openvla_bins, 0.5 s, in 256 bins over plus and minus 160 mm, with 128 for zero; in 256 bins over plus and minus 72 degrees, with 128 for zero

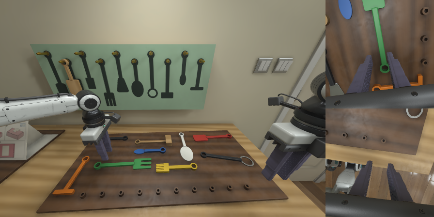R 326 189 315, 0 89 46, 100 -2 3, 34. L -249 200 485, 0 88 48, 4 48 -88, 34. Base. Head -1 27. Camera 491, 0 -89 -45

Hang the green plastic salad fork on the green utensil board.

128 128 128 128 128 128 68 132 139 131 126 126 127 67 128 128 128 128 128
